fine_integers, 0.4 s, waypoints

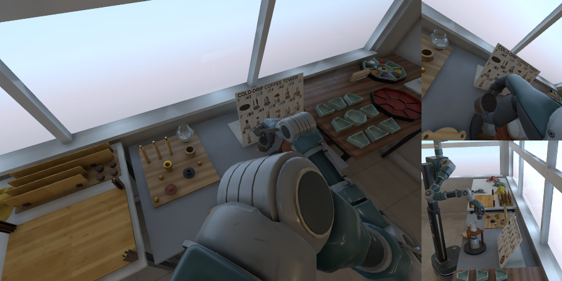R 108 -560 261, -1 0 -100, 57 -82 0, 42, tips 15 17 125, 24 74 126, 6 74 125, -10 42 56, -22 42 51. Base. Head -61 53. Camera 84 -70 844, 29 -53 -80, -88 -48 0
10771,-56010,26055,29969,9381,-92,4222,1488,1691,12460,2390,7438,12557,606,7387,12509,-1033,4211,5626,-2187,4227,5103,0,0,0,-10703,9212

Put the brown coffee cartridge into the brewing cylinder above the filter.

-1297,-64410,33013,29967,9388,-73,2729,1606,3235,12238,2289,6612,12420,595,6711,12327,-1055,4232,5618,-2116,4148,5142,-6,-1,-2,-10686,9211
